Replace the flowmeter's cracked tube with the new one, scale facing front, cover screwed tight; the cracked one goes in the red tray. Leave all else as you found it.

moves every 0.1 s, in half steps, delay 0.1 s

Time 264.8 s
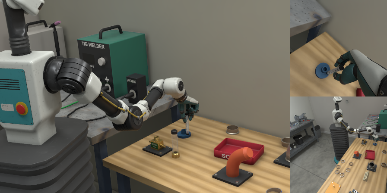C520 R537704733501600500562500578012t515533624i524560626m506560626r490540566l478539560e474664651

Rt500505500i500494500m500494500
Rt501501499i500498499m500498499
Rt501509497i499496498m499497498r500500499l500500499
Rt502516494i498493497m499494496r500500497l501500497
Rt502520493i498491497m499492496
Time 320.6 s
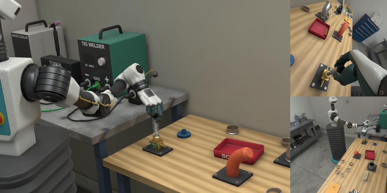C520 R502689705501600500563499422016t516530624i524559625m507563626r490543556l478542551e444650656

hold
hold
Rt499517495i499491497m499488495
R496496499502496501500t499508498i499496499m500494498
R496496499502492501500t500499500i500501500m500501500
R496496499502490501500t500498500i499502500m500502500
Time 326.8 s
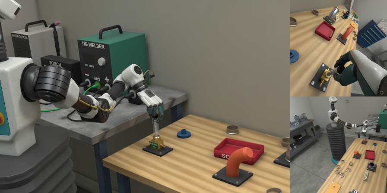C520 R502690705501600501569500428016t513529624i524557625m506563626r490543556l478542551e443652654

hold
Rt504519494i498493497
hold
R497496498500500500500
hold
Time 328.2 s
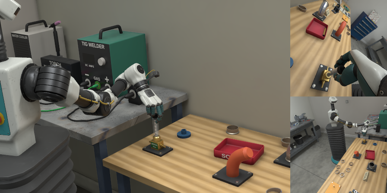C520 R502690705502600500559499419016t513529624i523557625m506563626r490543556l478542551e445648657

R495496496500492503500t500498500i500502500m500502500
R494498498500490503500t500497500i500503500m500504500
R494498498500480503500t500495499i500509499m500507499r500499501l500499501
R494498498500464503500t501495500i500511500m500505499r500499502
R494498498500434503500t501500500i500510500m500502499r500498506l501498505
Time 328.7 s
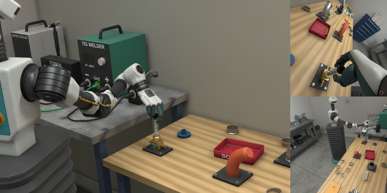C520 R502690705500600500565500424025t513525624i523562625m506567626r490543556l478542551e444651655

R496498499502406501500t501502501i500503501r500499504l501499504
R494498498501388498500i500499500r500499506l501499506
R495496496501388498500r500499505
R497494498500412497500t501500500r500499503l501499503
R498494499500440497500r500500502
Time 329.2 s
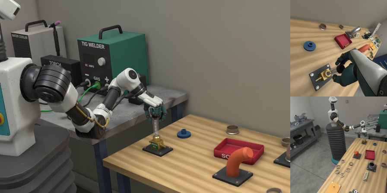C520 R501690705499600500599501489030t514525624i523569625m506569625r490540564l479539558e439668641

R497496500500470500500l500500501
R496498499500488500500
hold
hold
hold
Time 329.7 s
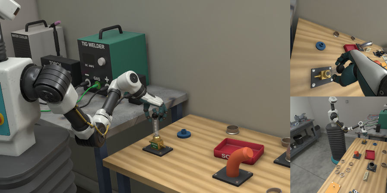C520 R501690705500600500598500517030t515524624i523569625m506569625r490540566l479539560e439672636

R498496499t500505500i500496500m500496500
R500498500
Rt500505500i500496500m500495500
R498496499500502500500t500499500i500496500m500495500
R498496499i500496500m500495500
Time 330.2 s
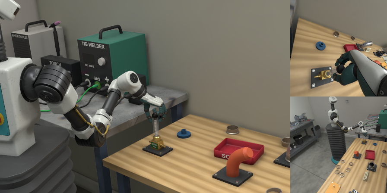C520 R501690705500600500599500517022t515528625i523564625m506565625r490540566l479539560e439671636

R498496499500504500500i500496500m501500500
R497496500500510500500t500503500i500500499m500499500
R496496499500520500500t501514497i499497499m500495498r500500499l500500499
R496496499500528500500t502522493i499493497m499490496r500500497l501500497
R498496499500530500500t502518494i499493498m500491496
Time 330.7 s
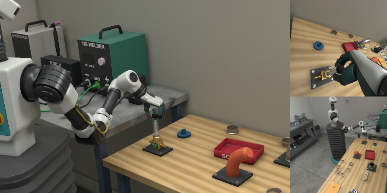C520 R501690705500600500600500505018t514529624i523562625m506563625r490540565l479539559e439670638

R500496500500532500500t503519494i499491497m500490495r500500497l501501497
R500496500500532500500r500500497l501501497
R498496499500532500500t505522493m499489495
R498496499500532497500t507525491i498491497m499487494r500500497l500500498
R498496499498532499500t509527490i498490497m499486494l500500498
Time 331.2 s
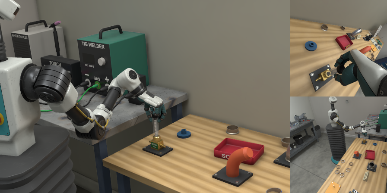C520 R501690705499600500598501481017t511529624i524560624m507563625r490540561l479540555e439667642

R498494499500532500500r500501497l500500498
R500496497500532500500l500501498
R500496497500534500500t511527490r500501498
R498496499500534500500
R500496497500532500500
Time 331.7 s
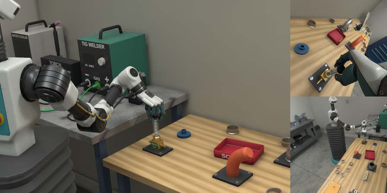C520 R501690705500600500590500456016t509530624i524559624m507563625r490541557l478541552e440662647

R498496496500520500500t516528490m498484493r499501499l500501499
hold
Rt519528489r500502499
hold
Rt520529489
Rt511515497i499496499m499492497
Rt499500500i500499500m500499500r500499500
Rt499498500i500502500m500502500
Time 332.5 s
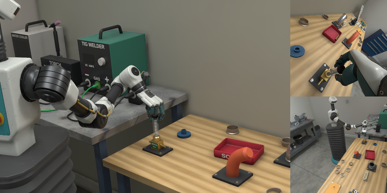C520 R502690705500600500584500446017t506529624i525558625m507564626r490543556l478542551e441658650

Rt501496500i500505500m500504500
Rt504491500i500513501m500510500r500499502l500499501
Rt508487500i500520500m500512499r500498506l501498505
Rt507491500i499514500r500500505l500499504
R497496500t504497500i499506500m499503500r500499503l501498504
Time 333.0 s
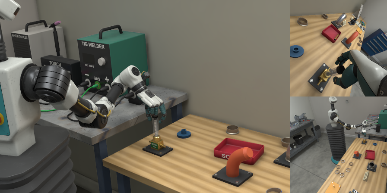C520 R502690705500600500584500445042t511517624i525574625m507575625r490541560l478540554e441658650

Rt502501501r500500502l500499504
Rl501499504
R496490499500494500500r500500502l500500502
R496478499500482500500r500500502l500500501
R494464498500466500500l500500501
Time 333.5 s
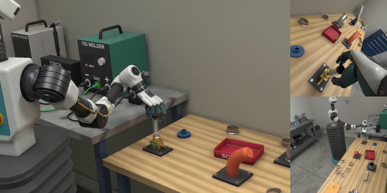C520 R501689705500600500585500448045t514517625i524577625m506576625r490541563l479539559e441658650

R495452496500452500500r500500502
R495446496500444500500
R497442498501440498500
R496444499501440498500
R496444499500440500500
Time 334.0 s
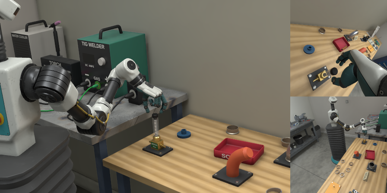C520 R501678705500600500599500488045t514517625i524577625m506576625r490541565l479539560e440663646

R497446500500440500500
R498448499500438500500
R498450499500440500500
R497452498500444500500
R496456499500452500500
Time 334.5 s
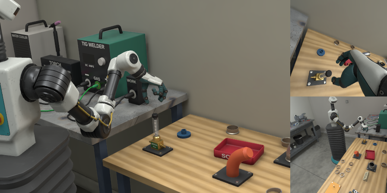C520 R501666705500600500593500538045t514517625i524577625m506576625r490541565l479539560e444665642

R496466499500464500500
R497478500500478500500
R498490499500490500500
hold
hold
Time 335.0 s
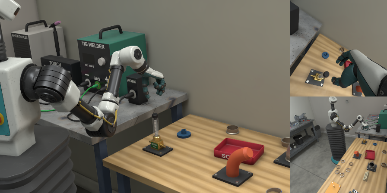C520 R501660705500600500582500558045t514517625i524577625m506576625r490541565l479539560e449664641

hold
hold
hold
hold
hold
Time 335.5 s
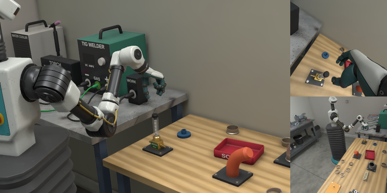C520 R501661705500600500582500558045t514517625i524577625m506576625r490541565l479539560e449664641

hold
hold
hold
hold
hold
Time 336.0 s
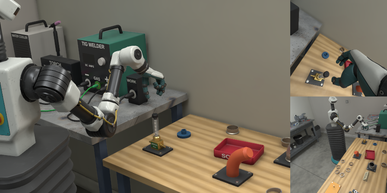C520 R501661705500600500582500558045t514517625i524577625m506576625r490541565l479539560e449664641

done
